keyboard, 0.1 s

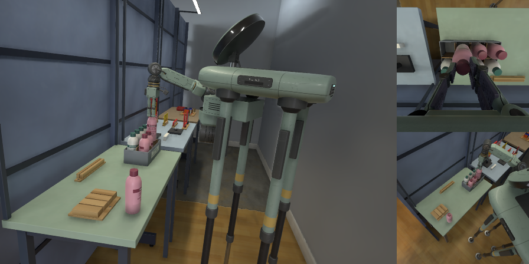R -241 258 1332, -1 100 0, -10 0 -100, 28. Base. Camera 517, 2 25 97, 100 -9 0

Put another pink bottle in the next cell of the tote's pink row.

> f16 x6
